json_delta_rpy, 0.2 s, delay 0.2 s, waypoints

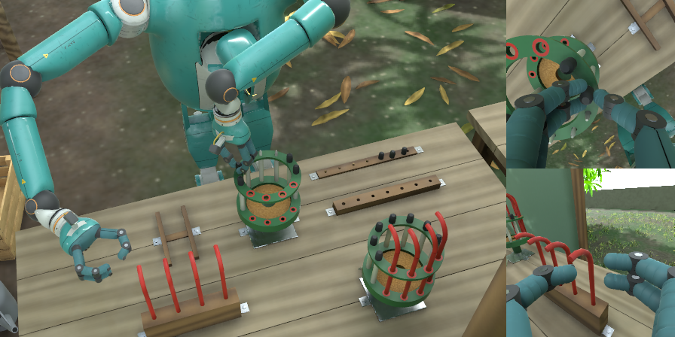R 657 -388 228, 81 58 -9, 59 -81 0, 26, tips 0 -22 130, 12 21 130, -12 21 130. L 468 -78 233, 6 6 -100, -71 -70 -8, 5, tips 0 11 145, 12 -12 147, -12 -11 146. Base. Camera 1363 -259 1273, -63 16 -76, 28 96 -4

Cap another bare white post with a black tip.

{"right": {"position": {"x": 0.2, "y": -0.1, "z": 0.0}, "grip": 0.20, "thumb": {"thumb_x": 0.0, "thumb_y": 0.1, "thumb_z": 0.1}, "index": {"index_x": 0.0, "index_y": 0.3, "index_z": 0.9}, "middle": {"middle_x": 0.0, "middle_y": 0.3, "middle_z": 0.9}}, "left": {"position": {"x": 0.0, "y": 0.0, "z": -6.1}, "grip": 0.17, "thumb": {"thumb_x": 0.0, "thumb_y": 9.7, "thumb_z": 0.9}, "index": {"index_x": 0.0, "index_y": -7.5, "index_z": -0.1}, "middle": {"middle_x": 0.0, "middle_y": -8.0, "middle_z": 0.8}}, "base": {"forward": -0.3, "left": -0.4, "turn_left": 0.0}}
